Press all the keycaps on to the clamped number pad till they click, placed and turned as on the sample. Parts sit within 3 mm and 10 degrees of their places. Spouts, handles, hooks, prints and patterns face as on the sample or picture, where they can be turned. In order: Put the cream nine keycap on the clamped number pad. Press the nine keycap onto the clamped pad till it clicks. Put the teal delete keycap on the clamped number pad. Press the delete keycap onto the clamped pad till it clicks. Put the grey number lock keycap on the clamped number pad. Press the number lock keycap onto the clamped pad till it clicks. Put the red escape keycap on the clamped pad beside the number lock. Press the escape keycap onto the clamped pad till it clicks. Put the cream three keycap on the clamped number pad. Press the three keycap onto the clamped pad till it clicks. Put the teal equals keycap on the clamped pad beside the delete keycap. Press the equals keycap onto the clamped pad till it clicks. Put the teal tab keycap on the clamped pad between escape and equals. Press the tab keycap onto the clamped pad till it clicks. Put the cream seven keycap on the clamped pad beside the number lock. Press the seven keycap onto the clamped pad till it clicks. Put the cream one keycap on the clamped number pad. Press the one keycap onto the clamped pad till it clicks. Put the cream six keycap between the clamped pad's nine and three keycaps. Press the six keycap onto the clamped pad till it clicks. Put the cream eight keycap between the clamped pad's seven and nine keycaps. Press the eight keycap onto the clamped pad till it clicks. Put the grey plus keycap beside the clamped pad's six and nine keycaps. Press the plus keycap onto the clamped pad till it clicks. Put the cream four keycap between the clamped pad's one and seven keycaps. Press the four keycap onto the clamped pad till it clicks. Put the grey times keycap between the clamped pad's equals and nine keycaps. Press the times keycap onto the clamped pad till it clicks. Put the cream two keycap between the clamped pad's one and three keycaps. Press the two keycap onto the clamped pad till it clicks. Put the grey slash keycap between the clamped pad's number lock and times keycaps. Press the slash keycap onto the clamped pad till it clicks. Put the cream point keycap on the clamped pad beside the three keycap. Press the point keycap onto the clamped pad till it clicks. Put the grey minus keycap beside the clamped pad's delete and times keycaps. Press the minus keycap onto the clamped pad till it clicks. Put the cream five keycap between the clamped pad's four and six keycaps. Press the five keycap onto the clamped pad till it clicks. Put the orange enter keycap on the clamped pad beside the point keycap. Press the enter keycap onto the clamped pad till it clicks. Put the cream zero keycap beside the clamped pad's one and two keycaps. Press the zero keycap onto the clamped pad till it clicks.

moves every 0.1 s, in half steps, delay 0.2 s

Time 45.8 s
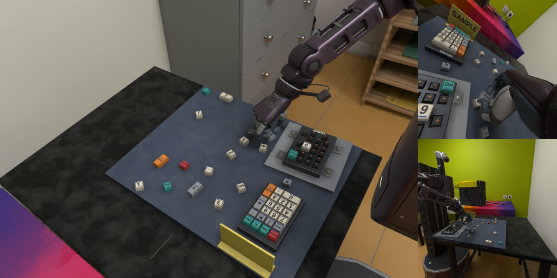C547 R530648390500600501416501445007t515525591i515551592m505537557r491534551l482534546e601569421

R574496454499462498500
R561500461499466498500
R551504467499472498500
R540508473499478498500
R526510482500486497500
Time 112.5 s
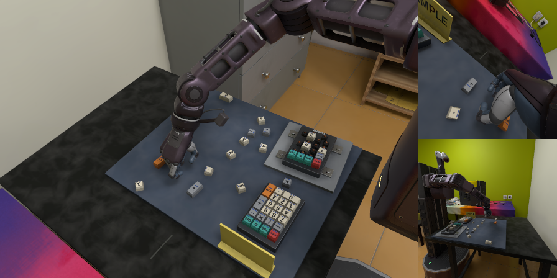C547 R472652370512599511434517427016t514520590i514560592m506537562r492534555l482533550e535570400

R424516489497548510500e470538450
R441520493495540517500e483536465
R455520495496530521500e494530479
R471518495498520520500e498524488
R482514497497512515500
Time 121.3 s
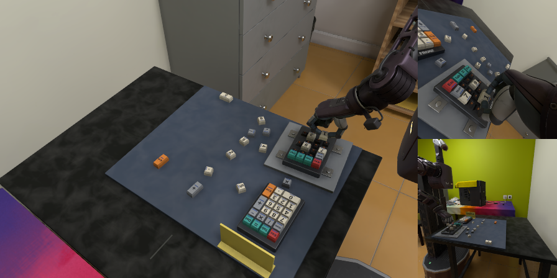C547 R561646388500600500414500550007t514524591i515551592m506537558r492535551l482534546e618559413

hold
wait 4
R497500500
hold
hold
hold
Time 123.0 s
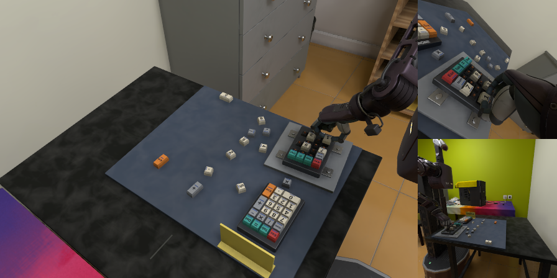C547 R563651389500600500417500556007t514524591i515551592m506537558r492535551l482534546e617561413

hold
hold
R499502498t500501499i500499499
Rt500500499i500500501m500500499
Rt500498500i500502500
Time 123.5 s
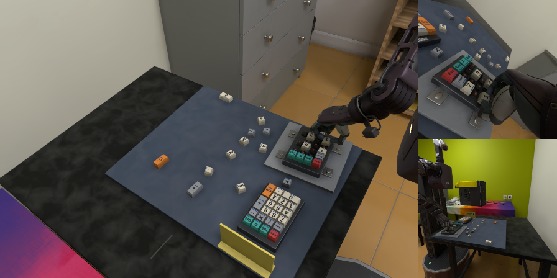C547 R563652389500600500417500556007t514524591i515551592m506537558r492535552l482534547e616563413

Rt499495501i499504500
R499494498t499493501i499509499m500500501r500500501l500500501
R499486498t500497500i499510499m500500503r500500502
R502480499498500494500m500500504r500499502l500500501
R506482495493500488500i500501500r500500502l500500501
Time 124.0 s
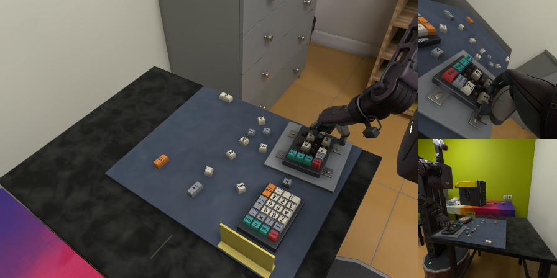C547 R563652389500600500417500556016t513519591i514557592m506537558r492535552l482534547e617563413

R517488486490500485500l500500501
R525494483489500483500r500500501
R520496487491500489500i500499500m500500501
Rl500499501
Rr500500501
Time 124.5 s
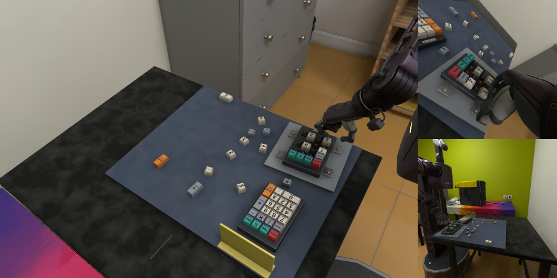C547 R567648386511599493418513556017t514519591i514560592m506537562r492534555l482534549e619559413

hold
R500502500
R502506499l501500501
R503510498e490504503
R500516497
R499520498
R500526497
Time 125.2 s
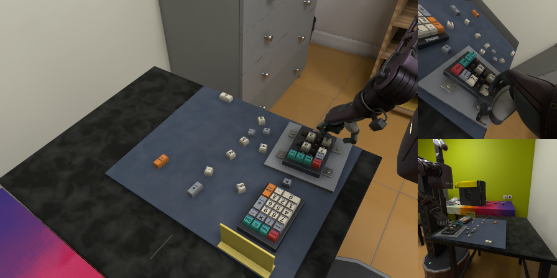C547 R568650386512599492418514556016t514519591i514560592m506537562r492534556l482533550e619558413

R502532496
R503528495i499503504
R505524493i498505507
Ri498506509
hold
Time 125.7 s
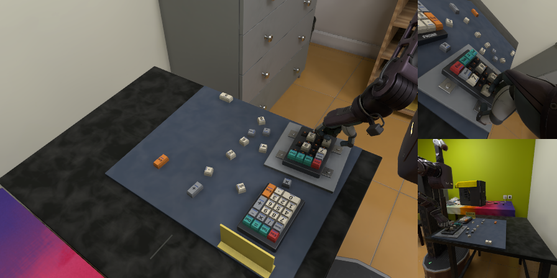C547 R567652387509599493418511556014t514519591i515556585m506537562r492534556l482533550e617560413

R507518492i497508511
R507500492i497510511
R505480493498500494500i497511511
R496476498504500502500
R484480502509502511500i499507503
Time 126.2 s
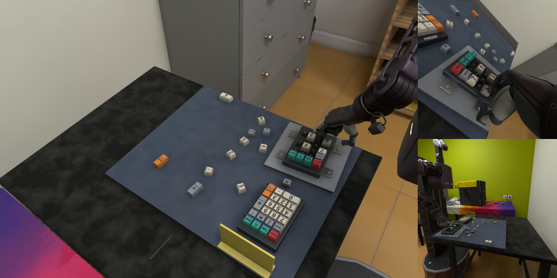C547 R568651386510599493418512556015t514519591i514558592m506537562r492534556l482533550e618560413

R467488506511504514500i501497497
R445494511510506513500i501494495
R421500517506510508500i501494495
R403504523502512503500e430530512
R390508526500514500500e413530513
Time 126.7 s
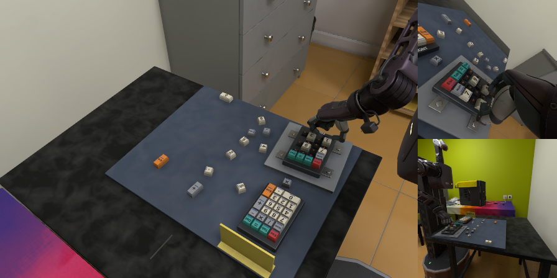C547 R559647388500600500420500559017t514519591i513561593m506537562r492534556l482533550e616561413

R382512528500516500500
R387520526500514500500
R397526525502512499500
R411528523502512499500e423526490
R424526517500510500500e432520488
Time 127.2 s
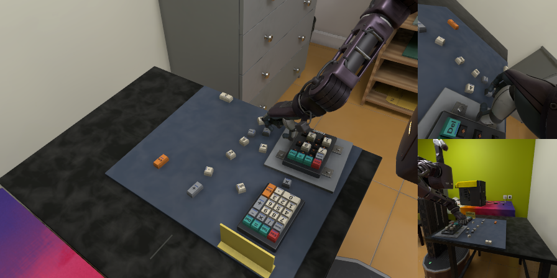C547 R531651395500600500428500569016t514519591i514559592m506537562r492534556l482533550e595570415

R440522512501508502500
R455520510501506502500
R469516506
R481512502500502500500
R492506499
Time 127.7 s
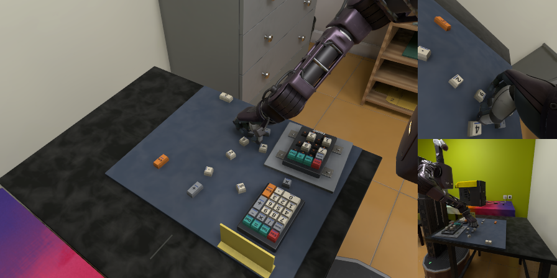C547 R514657400500600500433500575016t514519591i514559592m506537562r492534556l482533550e579576412

R497502500
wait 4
R502498499
hold
R502500499
hold
hold
hold
R500508497t501510500i501490500
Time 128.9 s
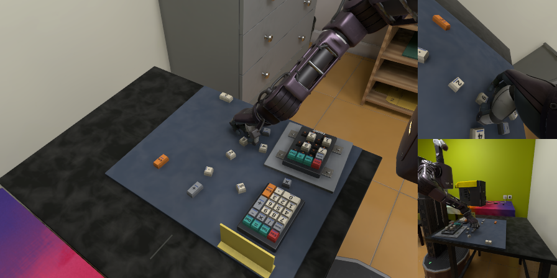C547 R513659400500600500434500575016t514519591i514559592m506537562r492534556l482533550e577577411

R500514497500502500500
R500512497i501495500
Rt500499499i500499499
Rt500497498i501497498m500500498r500500498l500500498
Rm500500497
Rt500500499i501496499r500500497l500500498
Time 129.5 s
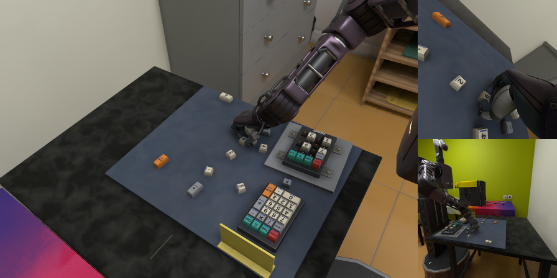C547 R513661400500600500434500576006t515526591i515553592m506537562r492534556l482533550e576578411

Rm500500497l500500498
Ri500498500r500500498
Rr500501498
Rl500501499
hold
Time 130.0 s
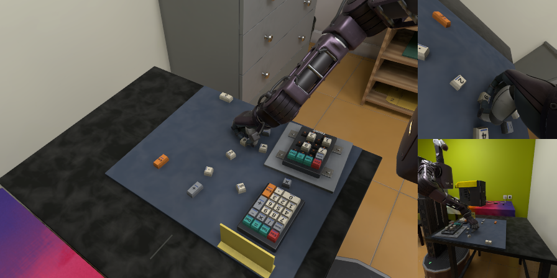C547 R513661400500600500434500575007t514524590i515551591m506537558r492534553l482533547e576578410

hold
R504492499
R512482496500498500500
R527472492500494500500
R544466488500490500500e539472520
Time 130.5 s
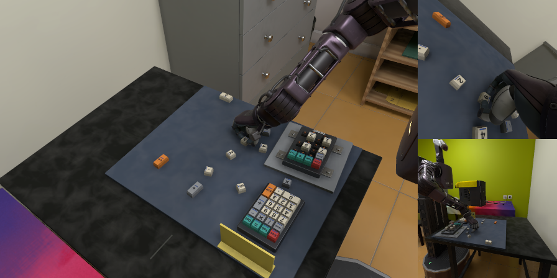C547 R513660400500600500434500575007t515524590i515551592m506537558r492535551l482534546e577578411

R566462481500484500500e557466521
R582460478500480500500e576464519
R593462475500480500500e585462514
R591466473500480500500
R584474474500480500500
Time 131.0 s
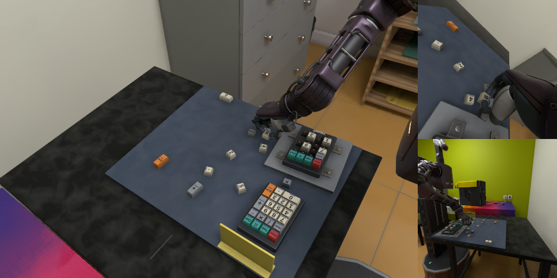C547 R529650396500600500425500566007t515524590i515551592m506537558r492535551l482534546e590571415

R573484480500482500500
R560496483499486498500
R547506485499490498500t500502500i500496499
R531512491500494500500
R516512495500496500500
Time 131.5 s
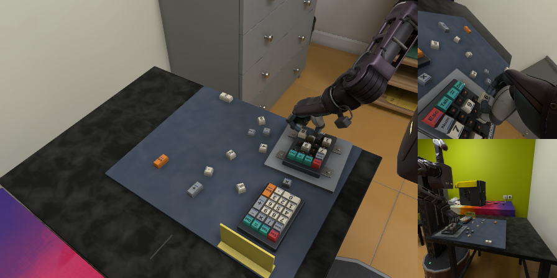C547 R549646390500600500416500554007t515524590i515551592m506537558r492535551l482534546e609563415

R506508498
hold
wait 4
R497498500
hold
hold
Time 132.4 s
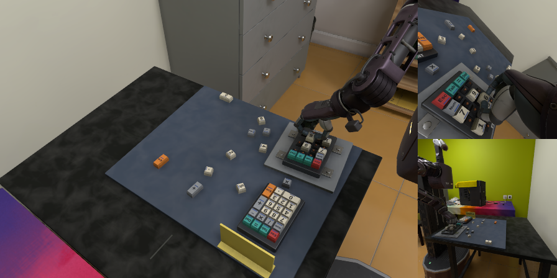C547 R552648390500600500414500552007t515524591i515550592m506537558r492535551l482534546e612563415

R499500498
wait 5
R499510498500502500500
R497520500
R497520500500502500500t501501499
R497514500i501498499
